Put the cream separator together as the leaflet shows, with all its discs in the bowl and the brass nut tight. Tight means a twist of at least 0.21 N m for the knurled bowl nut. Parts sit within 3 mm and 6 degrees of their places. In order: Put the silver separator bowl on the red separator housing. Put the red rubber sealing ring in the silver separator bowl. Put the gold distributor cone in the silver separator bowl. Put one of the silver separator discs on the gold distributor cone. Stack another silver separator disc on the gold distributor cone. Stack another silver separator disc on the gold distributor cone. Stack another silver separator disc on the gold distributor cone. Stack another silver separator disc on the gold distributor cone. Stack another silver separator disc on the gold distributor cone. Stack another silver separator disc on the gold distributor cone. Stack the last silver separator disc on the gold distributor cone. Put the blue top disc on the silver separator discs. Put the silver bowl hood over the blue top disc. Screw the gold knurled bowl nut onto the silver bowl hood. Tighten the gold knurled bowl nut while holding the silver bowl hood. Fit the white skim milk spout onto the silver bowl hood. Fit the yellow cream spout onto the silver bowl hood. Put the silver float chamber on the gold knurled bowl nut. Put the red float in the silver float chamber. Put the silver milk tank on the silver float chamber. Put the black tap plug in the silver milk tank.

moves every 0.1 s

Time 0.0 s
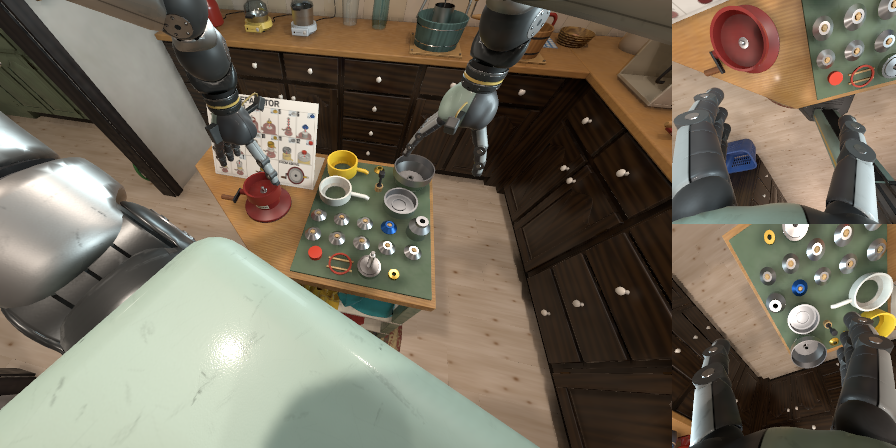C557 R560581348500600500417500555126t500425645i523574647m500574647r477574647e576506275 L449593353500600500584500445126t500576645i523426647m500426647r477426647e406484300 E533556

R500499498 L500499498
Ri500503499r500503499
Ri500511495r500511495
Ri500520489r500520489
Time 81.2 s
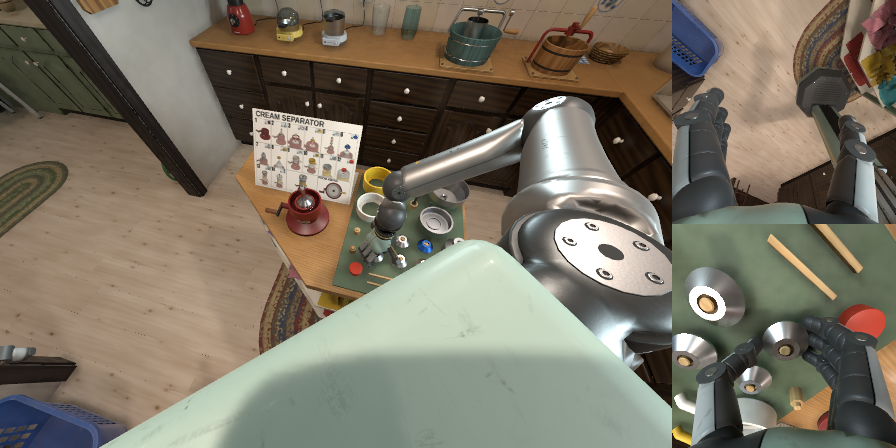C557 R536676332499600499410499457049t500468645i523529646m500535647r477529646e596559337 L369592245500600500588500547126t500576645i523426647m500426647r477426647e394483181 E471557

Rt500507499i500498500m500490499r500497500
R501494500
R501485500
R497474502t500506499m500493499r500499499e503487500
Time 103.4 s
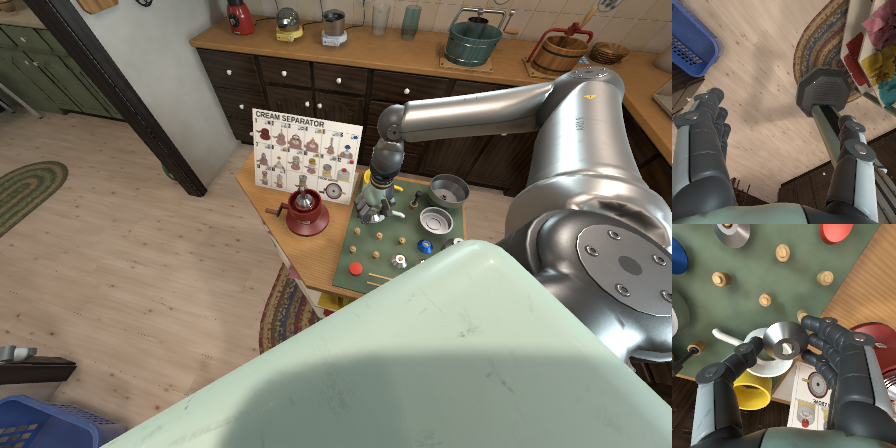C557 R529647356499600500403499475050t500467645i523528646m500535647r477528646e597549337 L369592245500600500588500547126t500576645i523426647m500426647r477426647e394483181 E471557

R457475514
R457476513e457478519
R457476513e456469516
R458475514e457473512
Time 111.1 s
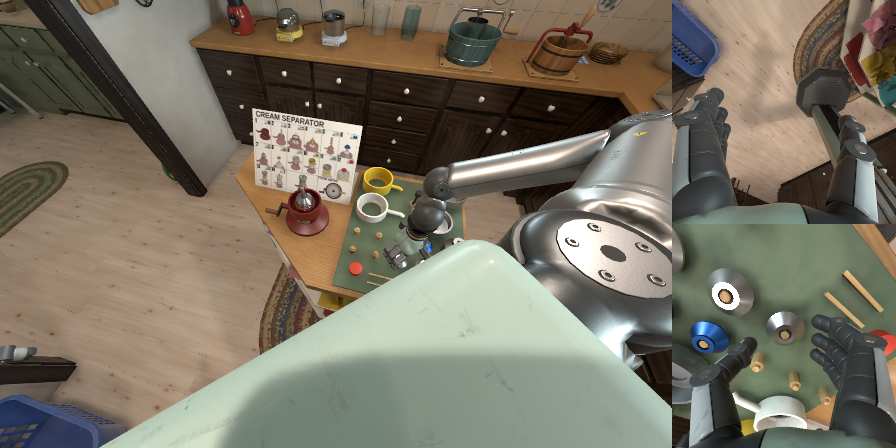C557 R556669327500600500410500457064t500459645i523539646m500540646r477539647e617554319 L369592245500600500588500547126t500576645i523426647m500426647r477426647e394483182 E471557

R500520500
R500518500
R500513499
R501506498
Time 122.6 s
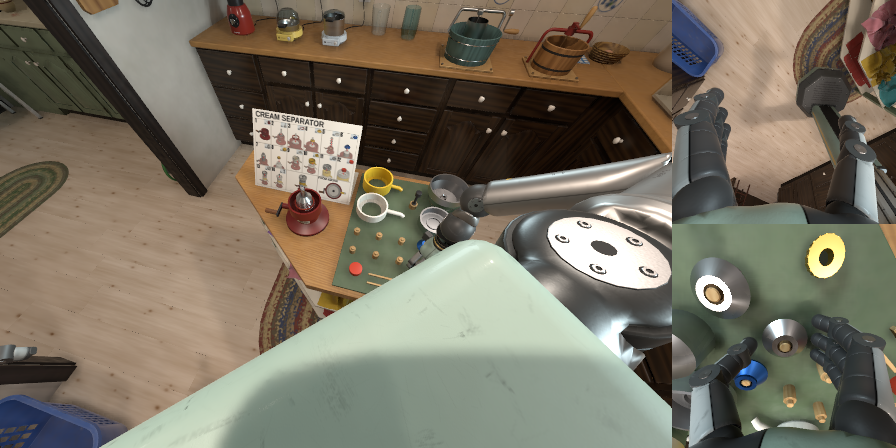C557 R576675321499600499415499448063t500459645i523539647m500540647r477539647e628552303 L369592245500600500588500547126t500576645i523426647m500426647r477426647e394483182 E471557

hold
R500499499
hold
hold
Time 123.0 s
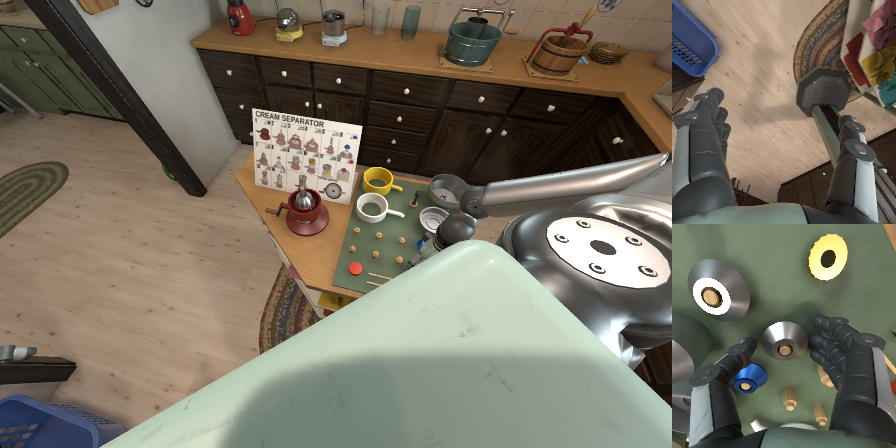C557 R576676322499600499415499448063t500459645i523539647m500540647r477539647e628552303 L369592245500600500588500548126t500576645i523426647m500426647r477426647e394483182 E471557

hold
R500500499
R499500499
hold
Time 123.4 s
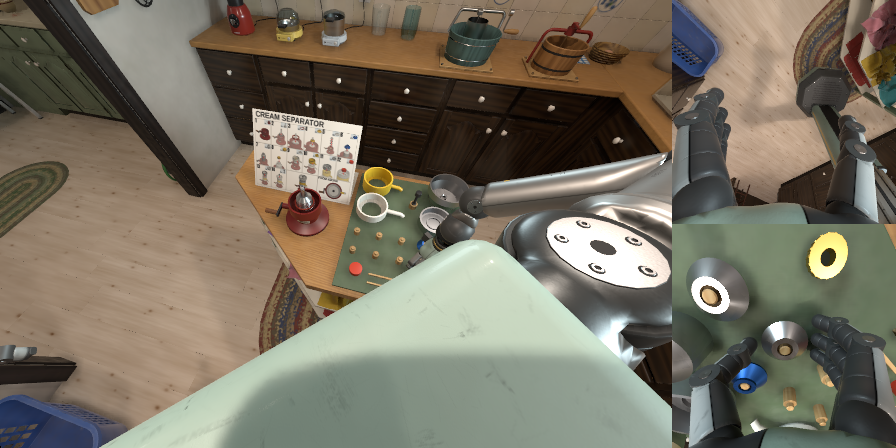C557 R576676322499600499415499448063t500459645i523539647m500540647r477539647e628552303 L369592245500600500588500547126t500576645i523426647m500426647r477426647e394483182 E471557

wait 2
Rt500504501i500496500m500496500r500496500
Rt500505501i500495500m500495500r500495500
Rt500505500i500495500m500495500r500495500
Rt500505500i500495500m500495500r500495500
Rt500505500i500495500m500495500r500495500
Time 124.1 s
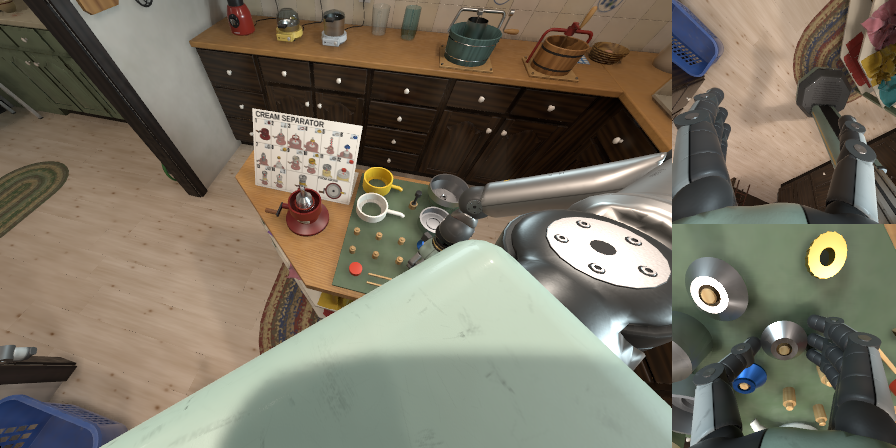C557 R576676322499600499415499448053t500464645i523534647m500534647r477534647e628552304 L369592245500600500588500548126t500576645i523426647m500426647r477426647e394483182 E471557

Rt500503500i500498500m500498500r500498500
Rt500505499i500498499m500497499r500498499
Rt500507498i500497499m500496499r500498499
Ri500498499
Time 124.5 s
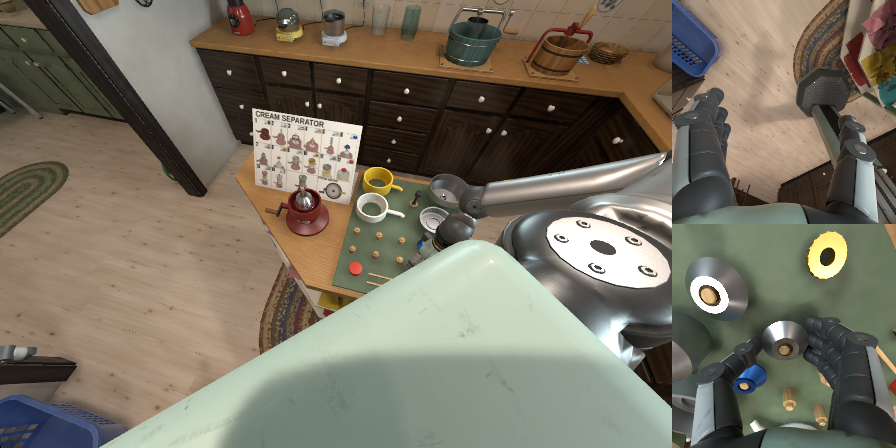C557 R576676322499600499415499448050t500467645i523530646m500534647r477530646e628552303 L369592245500600500588500547126t500576645i523426647m500426647r477426647e394483182 E471557

Rt500507499i500497500m500493499r500497500
Rm500492499
hold
Rt500506499i500498500m500491499r500498500
R500494499t500507499m500490499
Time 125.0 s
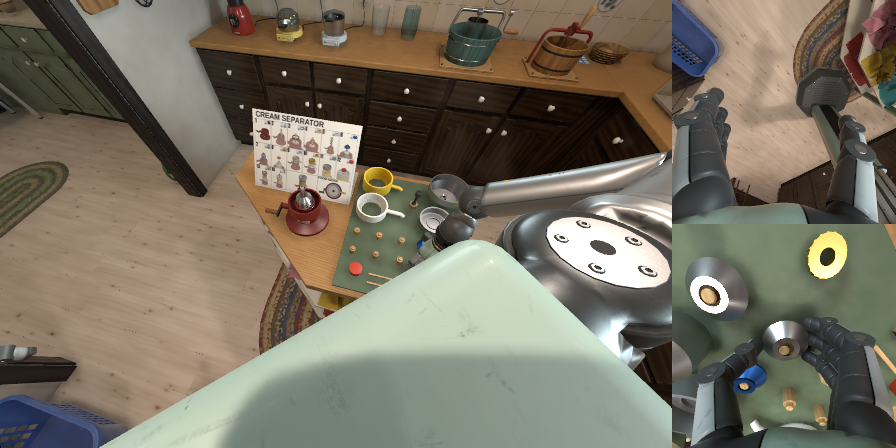C557 R576676322499600499415499448049t500468645i523528646m500534647r477528646e628552303 L369592245500600500588500547126t500576645i523426647m500426647r477426647e394483182 E471557

R500485499
R496475502t500506499m500493499
R489468506t500505499i500499500r500500499
R477468511m500494499r500501500
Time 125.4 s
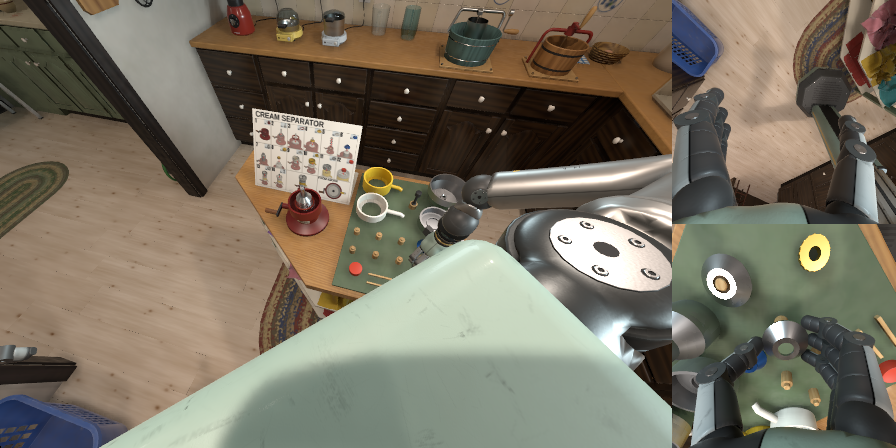C557 R573666323499600499415499448049t500468645i523528646m500534647r477527646e629551300 L369592245500600500588500548126t500576645i523426647m500426647r477426647e394483182 E471557

R465474517t500504499i500500499
R457479522m500493499
R454480524m500492499
R453480524t500506499i500499500m500491499r500499500
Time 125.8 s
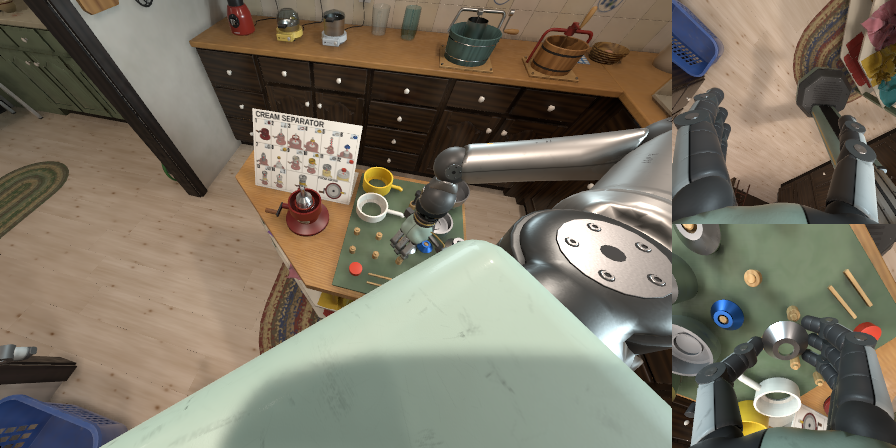C557 R556656332499600499415499448049t500467645i523528646m500534647r477528646e620552315 L369592245500600500588500548126t500576645i523426647m500426647r477426647e394483182 E471557

R455480522t500507499r500498500
R455480522e460495540
R455480522i500498500
R454479524m500493499
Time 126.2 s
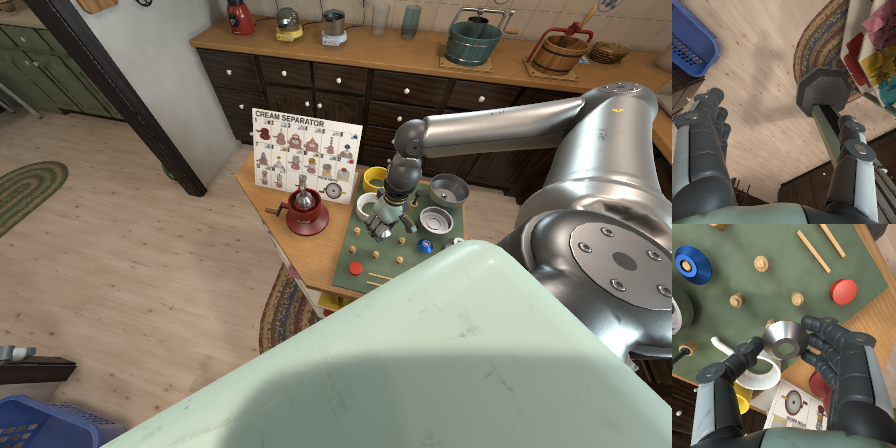C557 R536647342499600499415499448049t500468645i523528646m500534647r477527646e604550332 L369592245500600500588500547126t500576645i523426647m500426647r477426647e395483181 E471557

R454480523t500506499i500499500e453484531 Le499499501
R454480523t500505499r500500499e451473527
R455480523501499500500m500494499r500501500e451471522 Le497501501
R455480523t500504500e452476517
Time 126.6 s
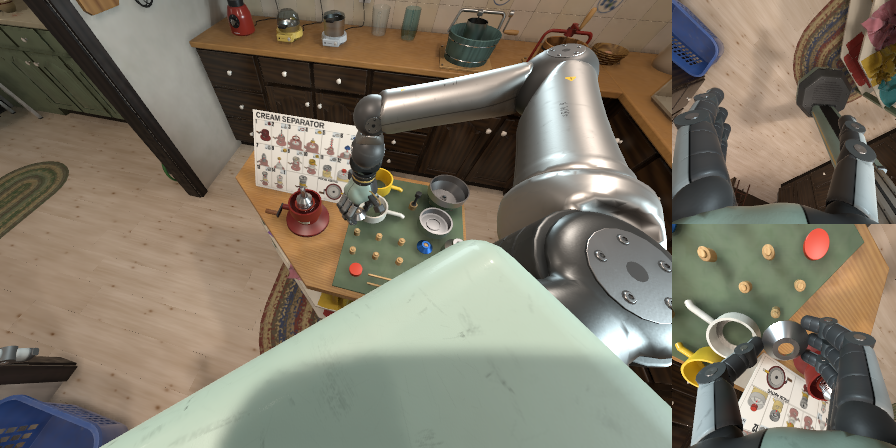C557 R516640353499600499415499448049t500468645i523527646m500534647r477528646e584542344 L369593245500600500588500548126t500576645i523426647m500426647r477426647e394484181 E471557

R455479522m500492498e452481513
R455479523t500505499e451478510
R456481523m500492499r500499500e450481507
R454484524i500501500m500493499e450487504
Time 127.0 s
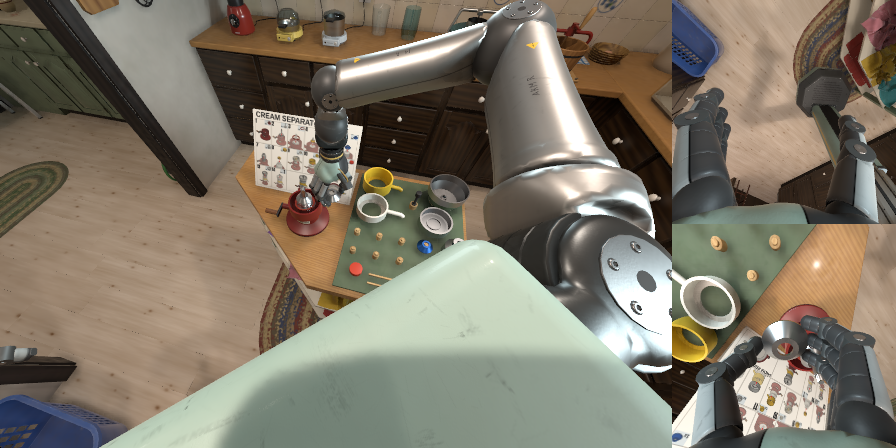C557 R496631364499600499415499447049t500467645i523527646m500534647r477528646e563532348 L369593245500600500588500547126t500576645i523426647m500426647r477426647e394484181 E471557

R453490524i500500501
R456498522
R462509519
R475518513i500500499m500494499
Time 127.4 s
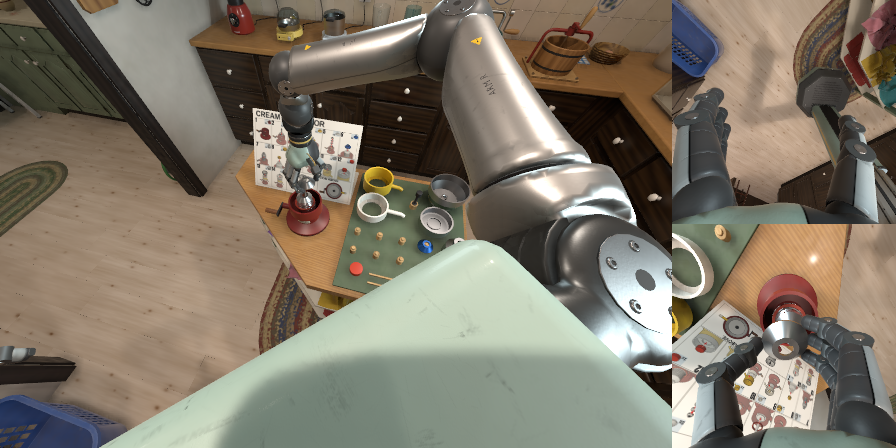C557 R477629373499600499415499447049t500467645i523528647m500534647r477528646e542532349 L369592245500600500588500547126t500576645i523426647m500426647r477426647e395483181 E471557

R490522506t500504499
R500517501r500501500
R503508499m500493499
Rt500506499i500499500m500492499r500499500
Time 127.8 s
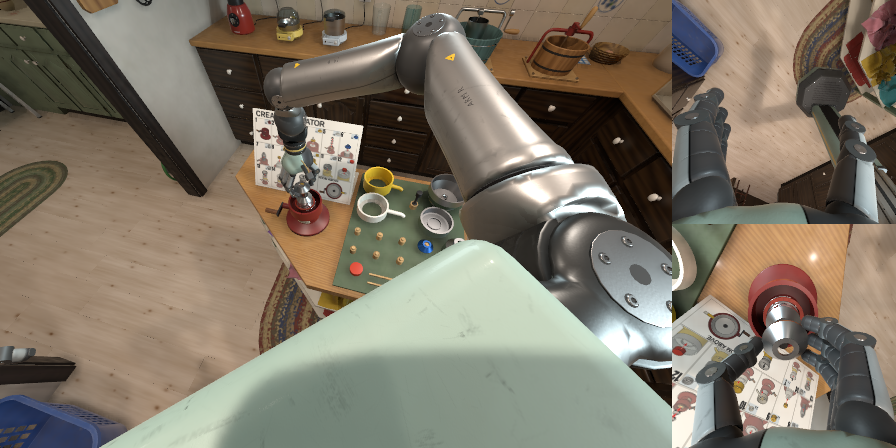C557 R474637375499600499415499447049t500467645i523528646m500534647r477528646e538537349 L369592244500600500588500547126t500576645i523426647m500426647r477426647e395483180 E471557

Rt500507499
Ri500498500m500491499
hold
Rm500493499
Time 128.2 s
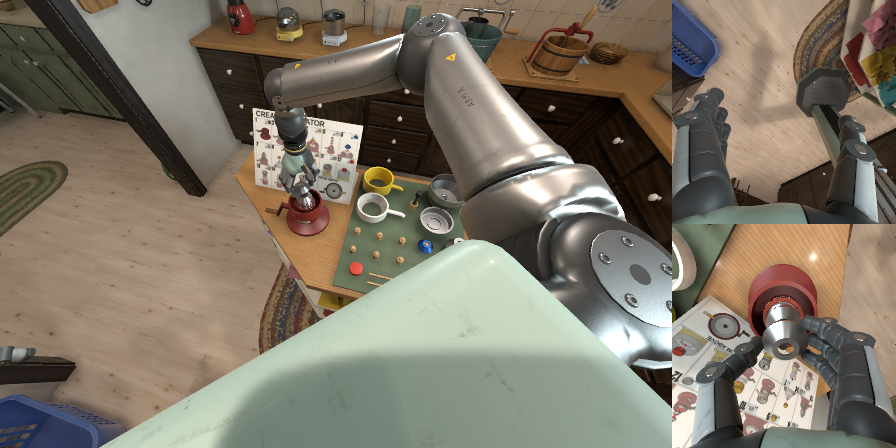C557 R474637375499600499415499447049t500468645i523527646m500534647r477527646e538537349 L369592244500600500588500548126t500576645i523426647m500426647r477426647e395483181 E471557

R503499500t500505499i500499500
hold
R502499499i500499500m500494499r500501500
Rt500504499i500501500
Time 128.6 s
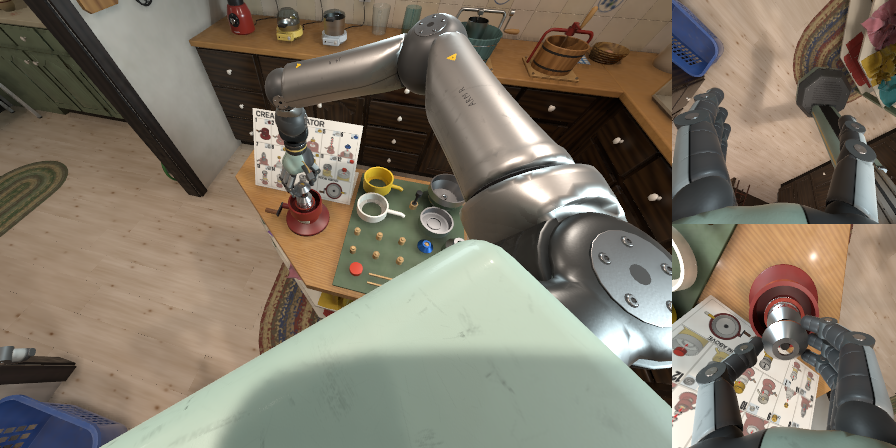C557 R474637375499600499415499447049t500467645i523528646m500534647r477528646e538537349 L369592244500600500588500547126t500576645i523426647m500426647r477426647e395483181 E471557

hold
Ri500499500m500492499
R502503500t500505499i500499500r500499500
R502508500499500502500t500506499
R502512500i500499500m500492499
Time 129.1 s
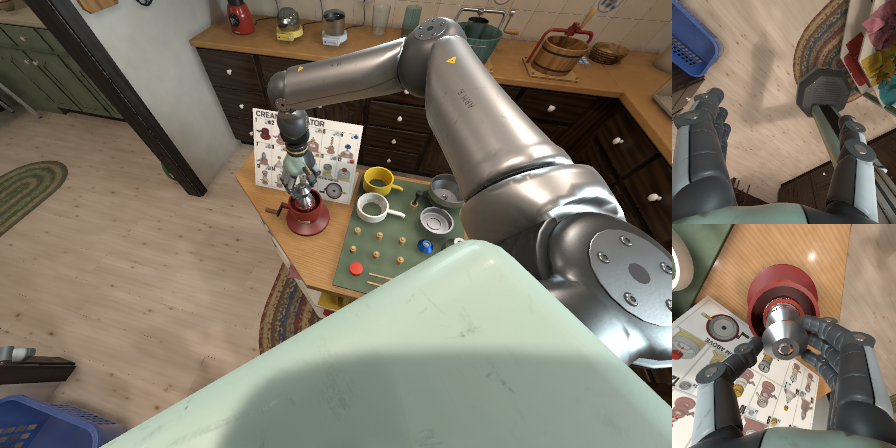C557 R474639375498600499415497447049t500467645i523528646m500534647r477528646e539538349 L369592244500600500588500547126t500576645i523426647m500426647r477426647e395483181 E471557

R502513500
R501515499
R501516499
R501514499
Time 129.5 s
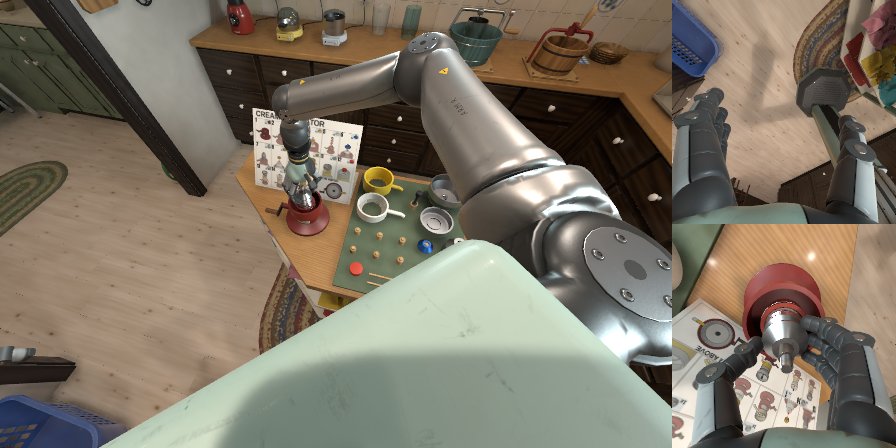C557 R474646375498600498415497447049t500467645i523528646m500534647r477527646e538542349 L369592244500600500588500548126t500576645i523426647m500426647r477426647e395483181 E471557

R501510499t500505500
Rm500493499
R502501499
Rt500503499i500501500m500495499r500501500
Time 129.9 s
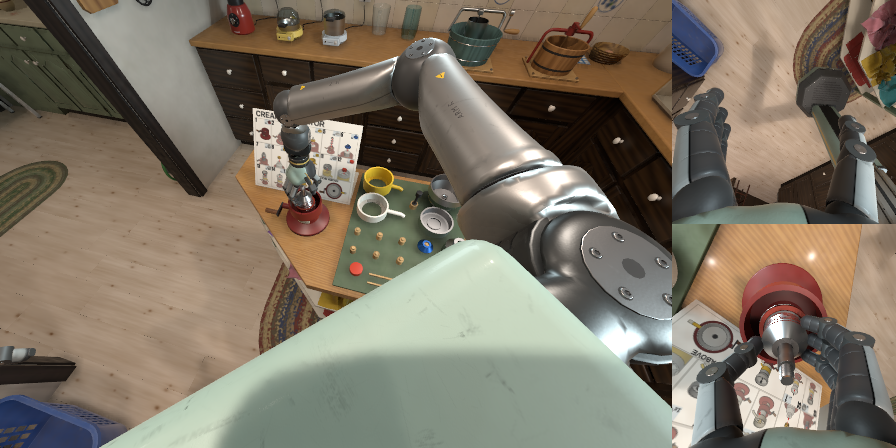C557 R474648375497600499415497447049t500467645i523527646m500534647r477527646e538544350 L369592244500600500588500547126t500576645i523426647m500426647r477426647e395483181 E471557

hold
R501499500t500502499m500496499
Rt500501500m500499500
Rt500500501m500501500
hold
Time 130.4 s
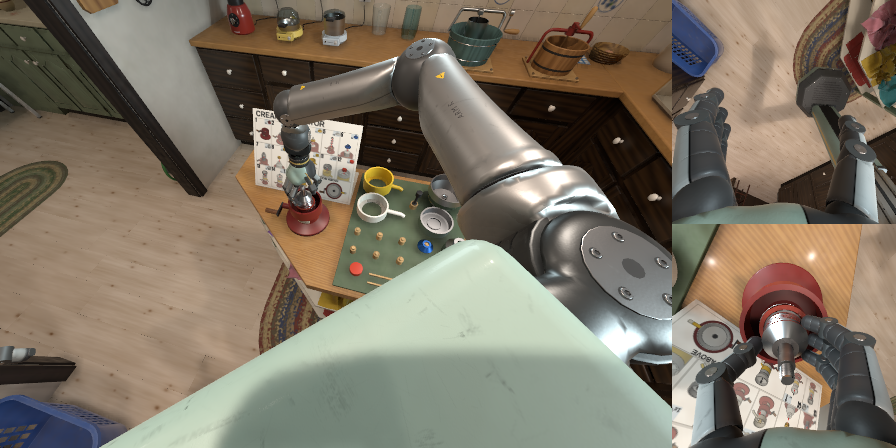C557 R474648375497600499415497447052t500466645i523528646m500535647r477528646e538544350 L369592244500600500588500547126t500576645i523426647m500426647r477426647e395483181 E471557

Rt500499500i500501500m500501500r500501500
Ri500502500m500501500r500502500
Rt500497499i500504500m500503500r500504500
Rt500494500i500509500m500506500r500509500
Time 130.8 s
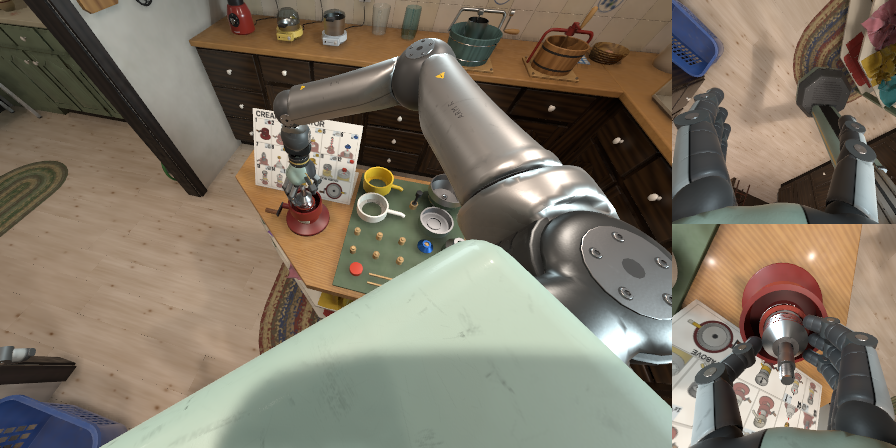C557 R474648375497600499415497447055t500464645i523531646m500537647r477531646e538544350 L369592244500600500588500547126t500576645i523426647m500426647r477426647e395483181 E471557

Rt500494500i500509500m500506500r500509500
Rm500503500
Rm500500499
Rm500498500
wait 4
